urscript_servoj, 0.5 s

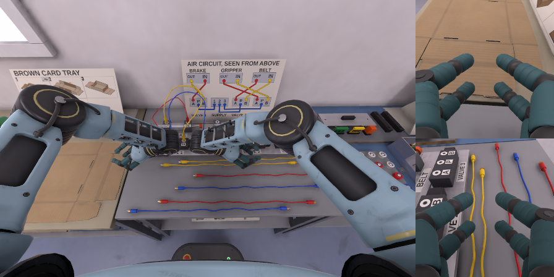R joints 85 -9 -138 63 87 -109 -105, 455 -174 85, 2 -91 -41, -100 0 -4, 23, tips 19 -20 131, 19 19 131, -19 20 131, -19 -19 131. L joints 91 16 -141 85 -104 103 78, 444 332 84, -4 91 -41, 100 6 4, 23, tips 19 20 131, 19 -19 131, -19 -19 131, -19 19 131. Torso joints 734. Base. Head 0 53. Camera 129 1 626, 60 0 -80, 0 -100 0
servoj([1.4813, -0.1647, -2.4011, 1.1041, 1.5120, -1.9022, -1.8383]) # right
rq_move(204) # right
set_thumb([0.019, -0.020, 0.131]) # right
set_index([0.019, 0.019, 0.131]) # right
set_middle([-0.019, 0.020, 0.131]) # right
set_ring([-0.019, -0.019, 0.131]) # right
servoj([1.5920, 0.2851, -2.4597, 1.4816, -1.8117, 1.7992, 1.3536]) # left
rq_move(203) # left
set_thumb([0.019, 0.020, 0.131]) # left
set_index([0.019, -0.019, 0.131]) # left
set_middle([-0.019, -0.019, 0.131]) # left
set_ring([-0.019, 0.019, 0.131]) # left
set_torso([0.734])
set_base([0.000, 0.000, 0.0000])
set_head([0.0007, 0.9246])

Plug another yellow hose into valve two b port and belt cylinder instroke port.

servoj([1.3637, -0.2021, -2.4048, 0.9891, 1.4061, -1.9516, -1.9192]) # right
servoj([1.5166, 0.2205, -2.4966, 1.4021, -1.8374, 1.8081, 1.3175]) # left
rq_move(202) # left
set_thumb([0.019, 0.019, 0.131]) # left
set_ring([-0.019, 0.020, 0.131]) # left
set_torso([0.733])
set_head([0.0032, 0.9235])
